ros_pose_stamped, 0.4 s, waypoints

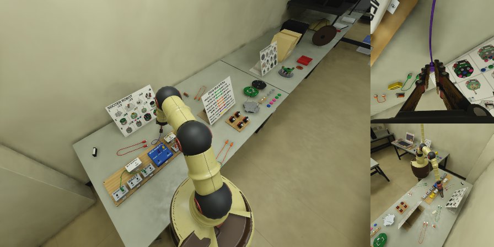R 743 -250 78, 54 -25 -81, 62 77 17, 12. Base. Camera 36 137 1084, 44 -42 -80, -69 -72 0
pose: {position: {x: 0.7432, y: -0.2501, z: 0.0777}, orientation: {x: 0.340, y: 0.888, z: -0.021, w: 0.310}}
gripper: {position: 0.0118}
base: {forward: 0.0000, left: 0.0000, turn_left: 0.000}

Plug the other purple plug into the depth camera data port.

pose: {position: {x: 0.7065, y: -0.2422, z: 0.1882}, orientation: {x: 0.450, y: 0.880, z: 0.056, w: 0.137}}
gripper: {position: 0.0000}
base: {forward: 0.0000, left: 0.0002, turn_left: 0.000}
